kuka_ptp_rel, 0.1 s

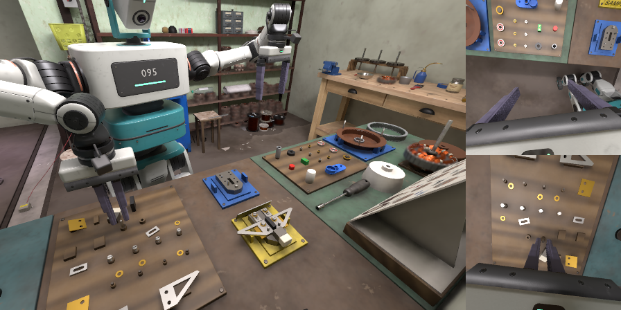R joints 119 52 -124 121 -79 73 -104, 386 -231 46, 0 0 -100, -24 -97 0, 16. L joints 146 82 -113 116 -69 115 -143, 315 401 219, 0 0 -100, 0 -100 0, 128. Torso joints 334. Base. Camera 832 -282 444, -62 59 -52, 68 74 2

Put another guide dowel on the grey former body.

R: PTP_REL {A1 -0.38, A2 -0.04, A3 -0.13, A4 0.00, A5 -0.41, A6 -0.30, A7 0.12}
